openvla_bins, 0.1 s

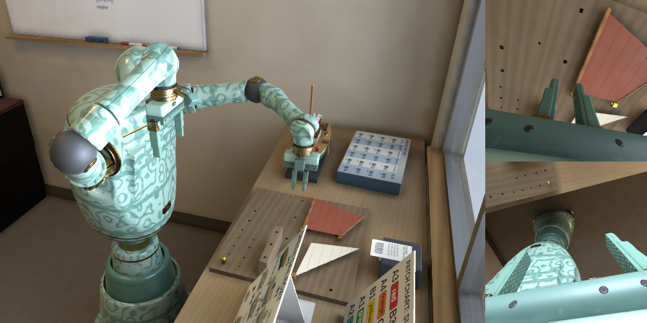R -188 -51 1132, 1 87 50, -33 47 -82, 110. L 189 83 1488, -3 91 41, 96 14 -24, 22. Base. Camera 1800, -1 -87 -50

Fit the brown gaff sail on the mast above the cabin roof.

128 128 128 128 128 128 255 130 142 123 134 132 129 52 128 128 128
